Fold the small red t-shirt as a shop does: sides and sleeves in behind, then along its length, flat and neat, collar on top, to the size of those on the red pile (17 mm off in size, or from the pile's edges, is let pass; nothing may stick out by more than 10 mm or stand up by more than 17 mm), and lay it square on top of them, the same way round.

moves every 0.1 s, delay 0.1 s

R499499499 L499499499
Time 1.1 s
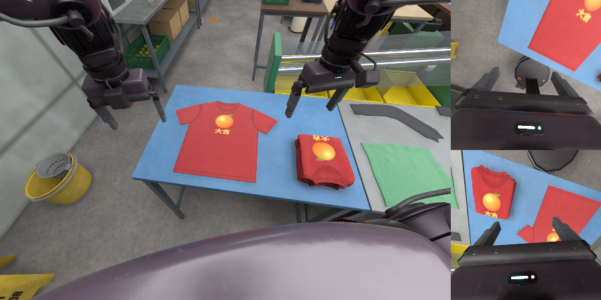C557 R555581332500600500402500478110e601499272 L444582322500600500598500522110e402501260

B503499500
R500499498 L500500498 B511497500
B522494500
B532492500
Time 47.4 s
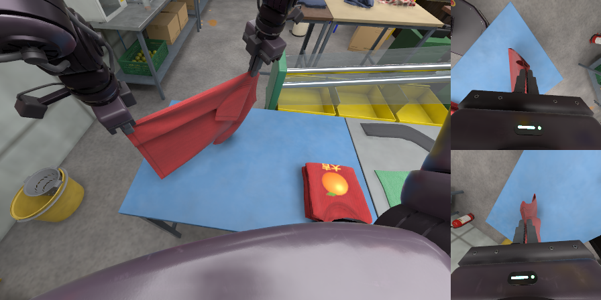C557 R520579373485597521554525420004e580511303 L439579318486597520445475580003e400495249

R498493513505508502500 L484493536505508503500
R498493514505508502500 L485493537505507503500
R497493515505508503500 L486493537505507503500
R497493515505507503500 L486494537505507502500
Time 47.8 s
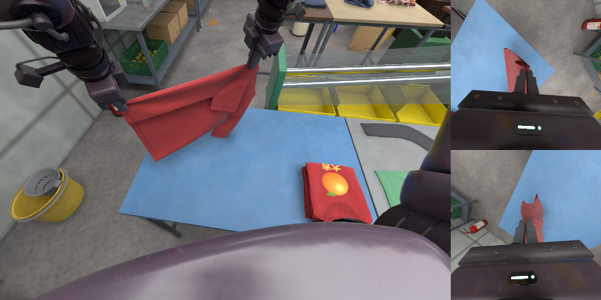C557 R519576380485594529543533416004e579512303 L432576335485595529456468584003e403496253

R497494515504507502500 L487494537505507502500e501511517
R496494515504507502500 L487494536505507502500e501513519
R496494516505507502500 L489494535505507502500e503511518
R497494515505506501500 L490494533505506502500e503513518
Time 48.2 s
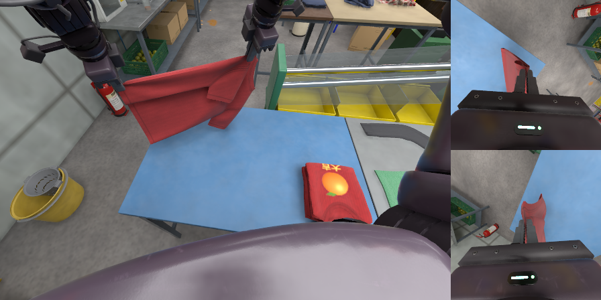C557 R518574387485592537533540414004e576512305 L426574352486592536467461586003e403500260

R498495514504505501500 L491495531504505501500e505512518
R498495514504505501500 L492495530504505501500e507509516
R497495513504505501500 L493495528504505502500e507510516
R497496511503504501500 L494496525504504501500e506513516
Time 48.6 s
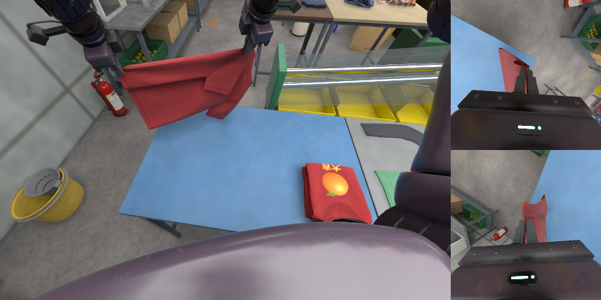C557 R516572394487589543525545415004e572512306 L422572366487590543474455586003e406505266

R498496509503504501500 L494497521503504501500e506511514
R498496508503504501500 L495497518503503501500
R498497507 L497497515503502500500
R499498505501502500500 L497497512502502500500
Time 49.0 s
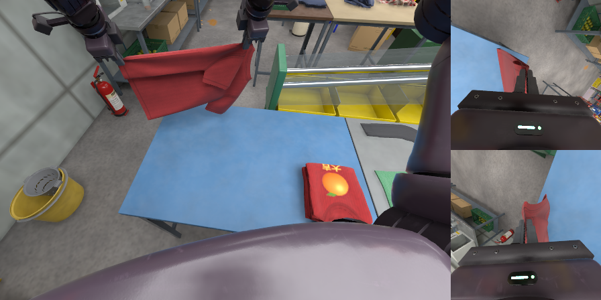C557 R515571399489587547520549415004e570513307 L420571376488588547479452585003e408508270

R499498503 L498498508501502501500
R500499501501501500500 L499498503
L500498500
R500498498 L500499499501500500500
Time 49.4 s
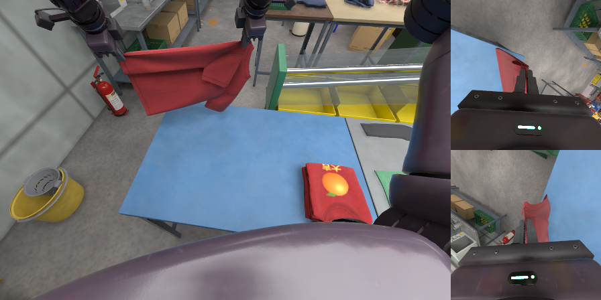C557 R515571401490587548519550415004e568513307 L419570379489587548481451585003e409508272

hold
R500499499
hold
hold
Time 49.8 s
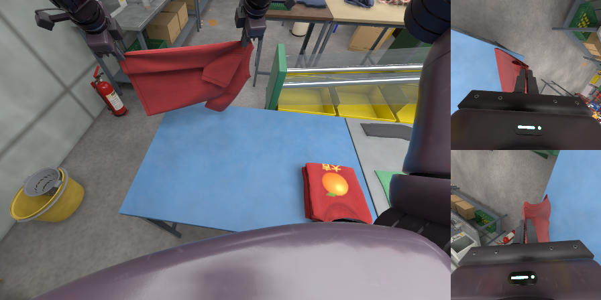C557 R515570401490587549519550415004e568513308 L419570380489587549481450585003e409508272

hold
hold
hold
hold
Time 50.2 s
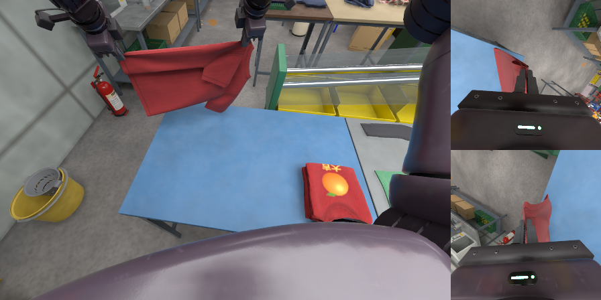C557 R515570401490587549519550415004e568513308 L419570380489587549481450585003e409508272

L500499498
hold
hold
hold
hold
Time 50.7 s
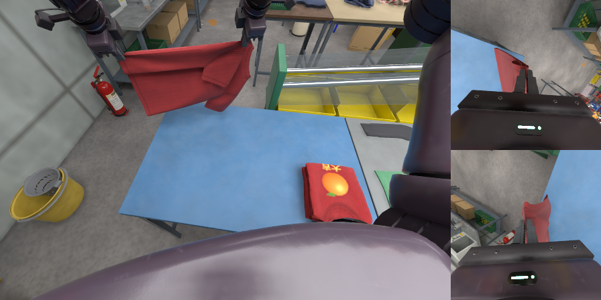C557 R515570401490587549519550415004e568513308 L419570380489587549481450585003e409508272

hold
hold
hold
R501501494 L501502495
R502504491 L502504491
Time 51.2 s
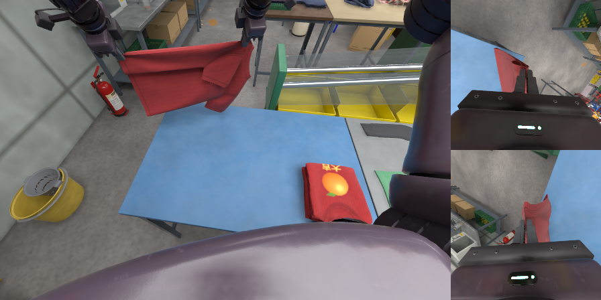C557 R515571400490587548519550415004e569513307 L419571379489587549481450585003e408508271

R503505489 L502505489
R503505488 L503505488
R504507488 L504507488
R504508488 L504508488
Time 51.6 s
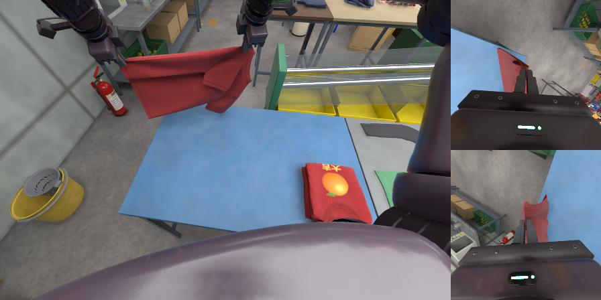C557 R516574396490587549519550415004e574514306 L420574375489587549481450584003e405508269

R505509487 L504509487
R505509486 L505509486
R506510485 L505510485
R506511485 L505511484
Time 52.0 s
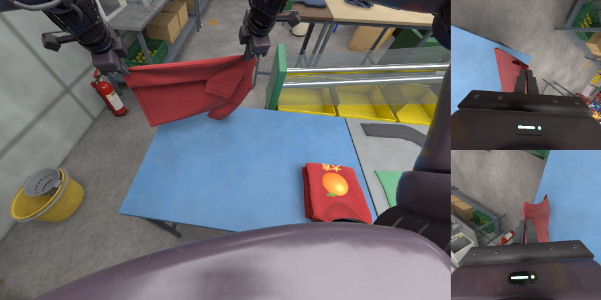C557 R518578390490587549519550415004e580515305 L422578369489587549481450584003e401509266

R505512484 L506512484
R505513484 L506513484
R506514483 L505514483
R506515483 L505515483
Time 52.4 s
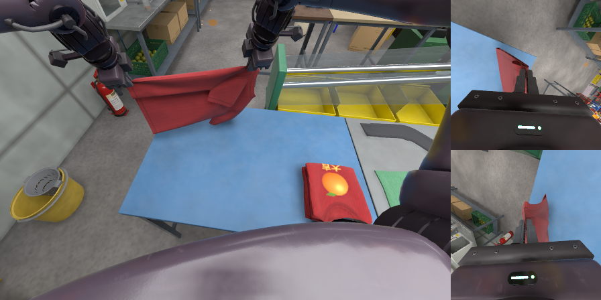C557 R521584384489587549519550415004e586518303 L425584363489587549481450584003e397511264

R505515482 L505515482
R504516482 L504516482
R504517482 L504518482
R504518482 L504519481
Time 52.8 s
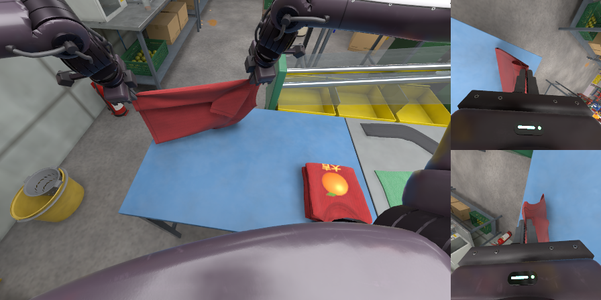C557 R523592377490587549519550415004e591521302 L427592355489587549481450584003e393513262

R504519481 L503519481
R504519480e508506497 L503519481500501500500
R504520481e507506497 L504520480e492512499
R505520481e507508498 L504520480e491515501
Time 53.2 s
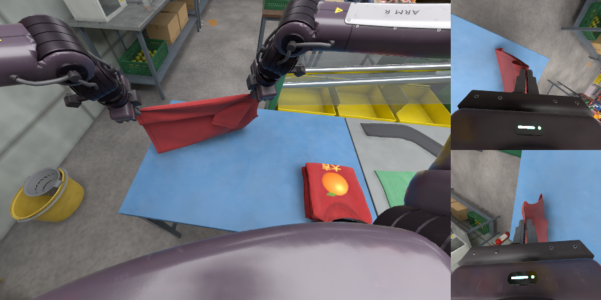C557 R524601369489587549519550415004e596524300 L428601347489587549482450585003e389516260

R504521481e507509499 L504520481
R504521481e506509499 L504521481
R504521481e507508498 L504521481
R504521481 L504522481
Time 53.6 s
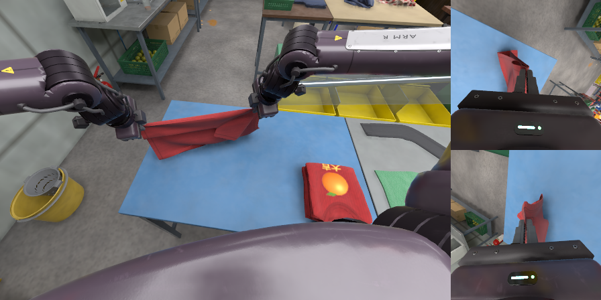C557 R526610361489587549519550415004e599528299 L430610339489587549482450585003e386521259

R504522481 L504522481
R504523481 L504522481
R504523482 L504522482e495518503
R504522482 L504523482e494521503
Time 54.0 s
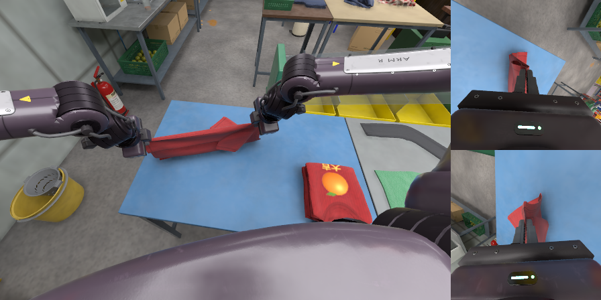C557 R528621353490587549519550415004e602532299 L432620332489587549482450585003e384527260

R504521482e507519499 L503522482
R504520482e507518498 L503521482
R504520481 L504520481e497517502
R504519481 L504519480e495520500
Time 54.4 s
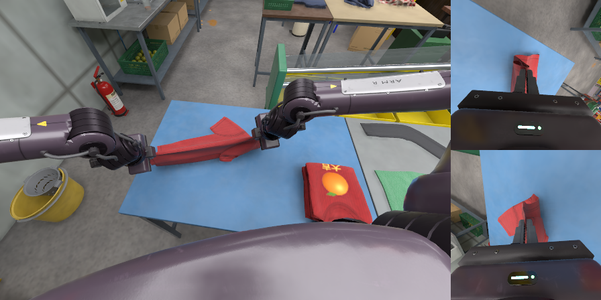C557 R530630345490587549519550415004e604539298 L433630324489587549482450585003e382533260

R504518481e506514496 L504517480e496517500
R504516480500500501500e509517494 L504516481
R504515480e507513495 L505515480
R504514480e505511496 L504514480e496515499
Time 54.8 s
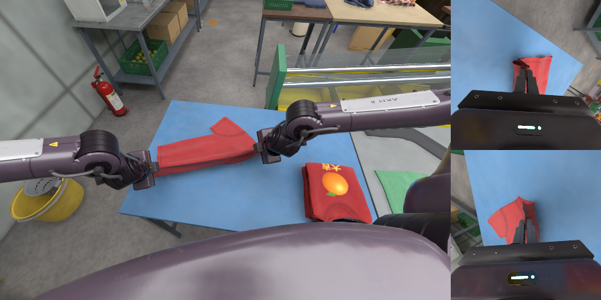C557 R531638337489587549519550415004e608545296 L436638315489587549481450585003e381539260

R504514480e506512495 L504514480e495519498
R504513481e508514493 L503514481e496515498
R504512482e506512493 L504512481e497511499
R504511482 L504511481e496514496
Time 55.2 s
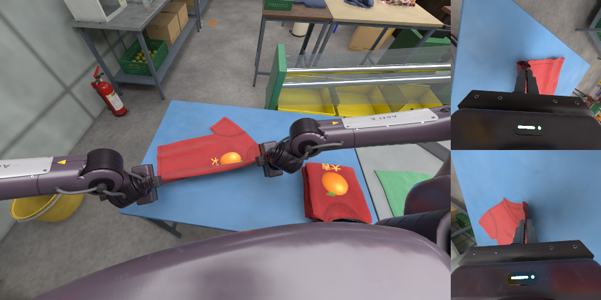C557 R533644329489587548519550415004e611550293 L437644307489587549482450585003e379546259

R504510482e506509493 L504510482e495517493
R503509483e507511491 L503509483
R503509484e505509491 L503509484
R503508485e505506493 L503509485
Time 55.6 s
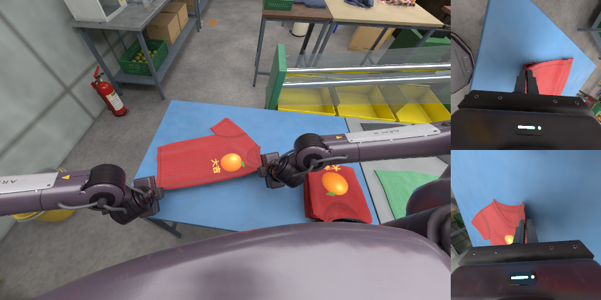C557 R535649321489587548519550415004e614554289 L439649300489587549482450585003e378552257

R503507485e505506492 L504507486
R503506486e506508489 L503505486
R503503487 L503503487e499506497
R503502487 L502503487e498508494
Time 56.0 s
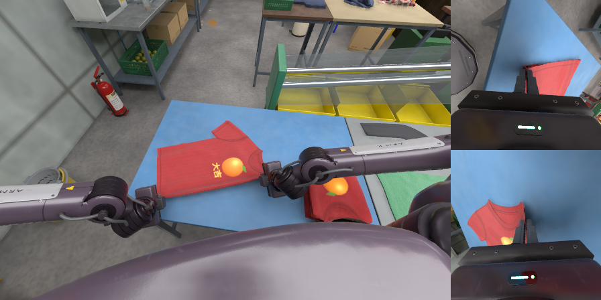C557 R536652316489587548519550415004e616556284 L440651294489587549482450585003e377554256

R502502488 L502502488e497508493
R502501490 L502501490e498507493
Re503502495 L501500494
R501500497
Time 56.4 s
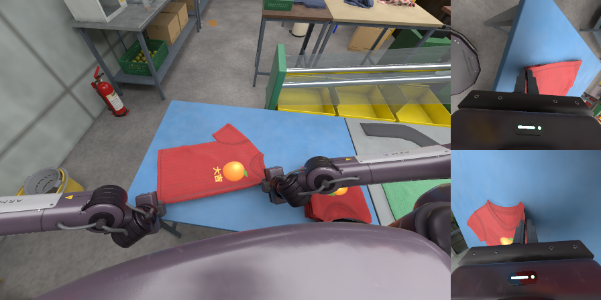C557 R537652312489587549519550415004e618557282 L441652291489587549481450585003e376557254

hold
hold
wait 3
L501500499
hold
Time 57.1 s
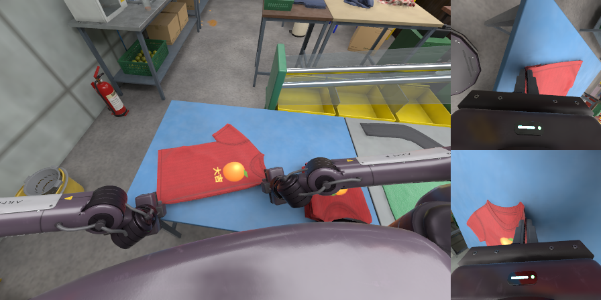C557 R537652312489587548519550415004e618557281 L441652290489587549482450585003e376557254

hold
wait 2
R500500499500500500514 L500500500500500500515
hold
L500499499
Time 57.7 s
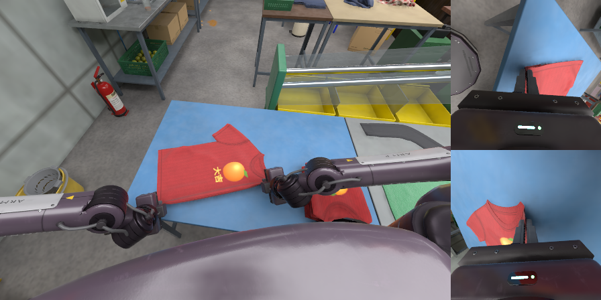C557 R537652312489587548519550415004e618557281 L441652291489587549482450585003e377558254

hold
hold
hold
hold
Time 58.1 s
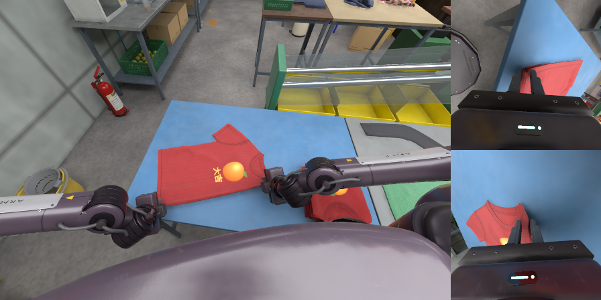C557 R537652312489587548519550415018e618557281 L441652291489587549482450585018e377558254

R500498496499500500500 L501498496498500499500
R501496491496500499500 L502496492496500499500
R502494488494500499500 L502494489494500499500
R503493489493500498500 L502493488492500498500
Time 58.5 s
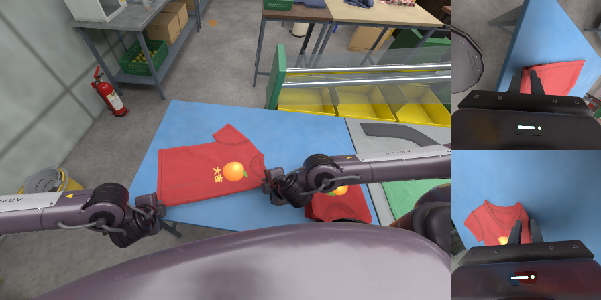C557 R537651309490589544519545413018e618557282 L442651288491589544481455587018e377558255

R503491491492500497500 L502491491492500498500
R502488494491500497500 L501489494491500499500
R501485497490500498500 L500485496490500499500
R501481500490500498532 L500481499490500498532
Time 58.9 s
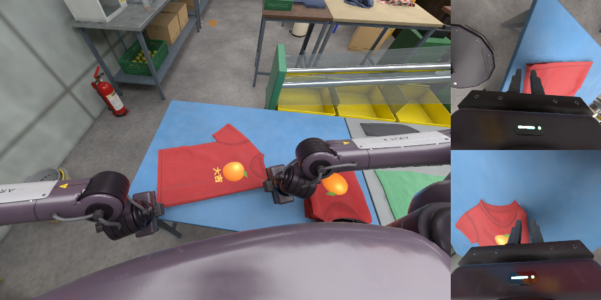C557 R538646306492595531521532408018e614555288 L442646285493595531480468593018e378554256

R500481501491500497500 L499481501491500498500
R499485503492500497500 L499484503492499498500
R498489509493500498500 L498489509493499499500e502485504
R496491517494500499500e491494511 L497492517495500499500e503485506
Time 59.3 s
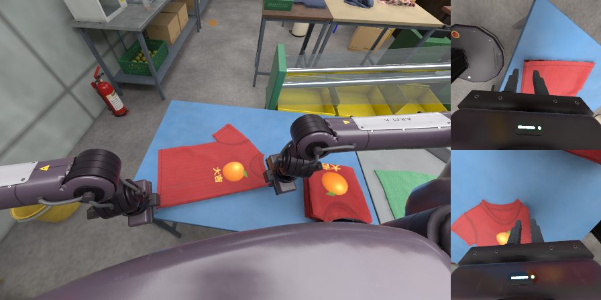C557 R538640309496598519521519404033e611552292 L442640287496598518478481596044e378549257

R493494525496500499500e489498515 L495495525496501499500
R492495530496500499500 L494495531496500499500
R491495534496500499500e483491516 L493494535496500499500
R491497534496500499500e481488518 L493497534496500499500
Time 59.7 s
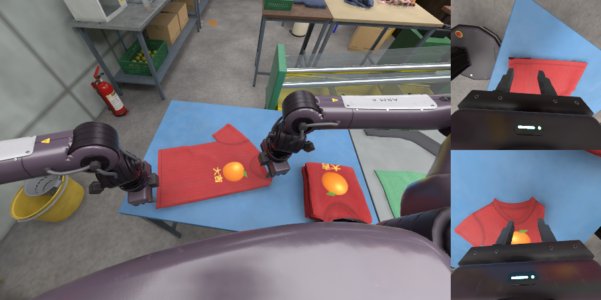C557 R534637322497599512521512403050e605548299 L439637301497599512479488597050e380545260

R492498532497500499500e480491517 L493499532497500499500
R494500528497500499500 L493500528497500499500
R495502525497500499500 L494502525497500500500
R495504523498500500500 L495504523497500500500
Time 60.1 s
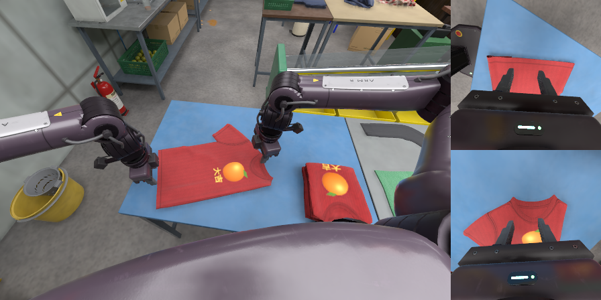C557 R531637335499600506522506403050e597546305 L436637314499600506478494597050e384544265

R495508521498500500500 L496508521498500499500
R495509519498500499500 L496509520498500499500
R496509518498500499500 L495510517498500500500
R496510516498500500500 L496510516498500500500
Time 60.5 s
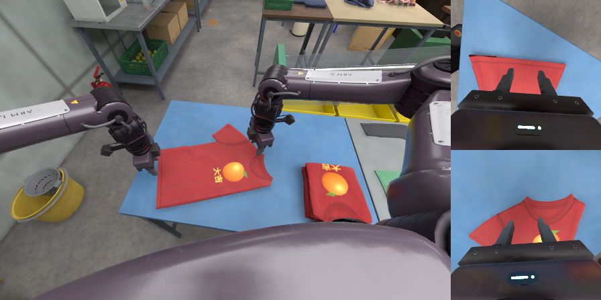C557 R529641344500600502522502402050e591548309 L434641323499600502478498598050e388546270

R497510513498500500500 L497510514
R498508512 L497509512499500500500
R498505507 L498505507
R499502502500500500500
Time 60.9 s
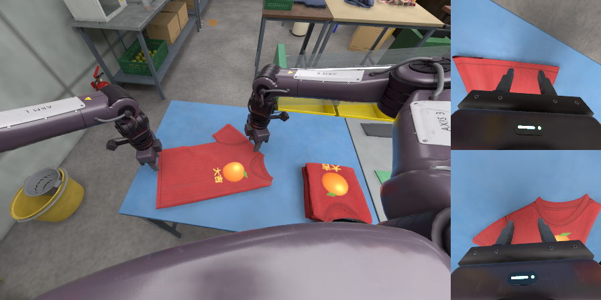C557 R528645349500600500522500402050e586549311 L433645328500600500478500598050e392548274

hold
L500499498
hold
hold
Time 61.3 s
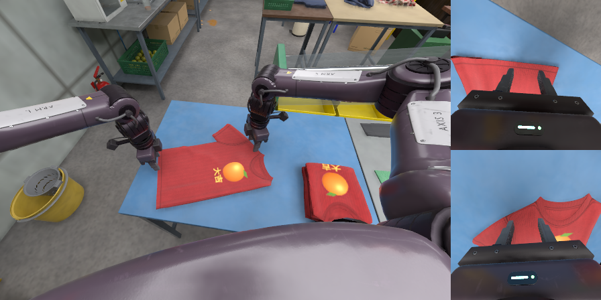C557 R528645350500600500522500402050e586549311 L433645329500600500478500598050e392548274

hold
R500499500
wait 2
R500500499 L500500500
R500501500 L500502500
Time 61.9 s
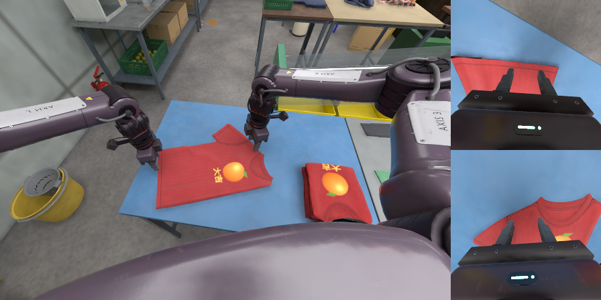C557 R528645350500600500522500402050e586550312 L433645329500600500478500598050e392548274

R499504500 L500504501
R498506499500501500500 L500506502
R498508499 L500508502500501500500
R499509499 L499509502
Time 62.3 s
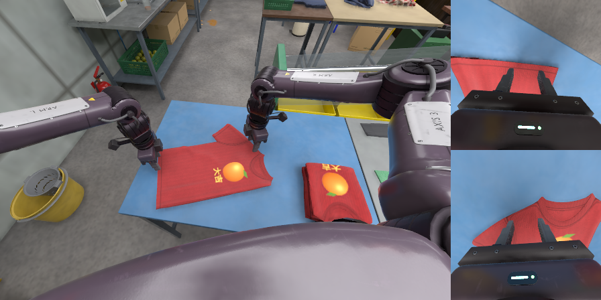C557 R527648350500600500521500402050e585551312 L433648330500600500479500598050e393549275

R499510499 L499510501
R499511500500501500500e492504504 L500511501
R499510500e493503503 L500511500e506505505
R500508499e494504502 L500509499500501500500e505501505
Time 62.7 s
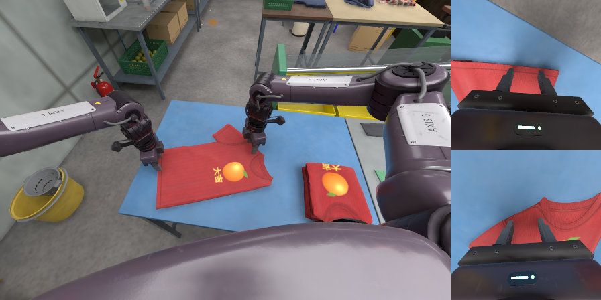C557 R527652351500600500520500402050e583552313 L433652331500600500479500598050e394551276

R500506499 L500506500
R500505498 L500505499
hold
hold
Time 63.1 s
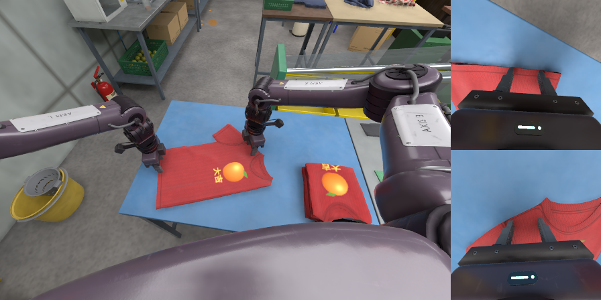C557 R527655351500600500520500402050e582554313 L433655331499600500480500598050e395552277

hold
R501502498500500500497 L500503498500500499497
R501502497500500500494 L500503497500500499494
hold
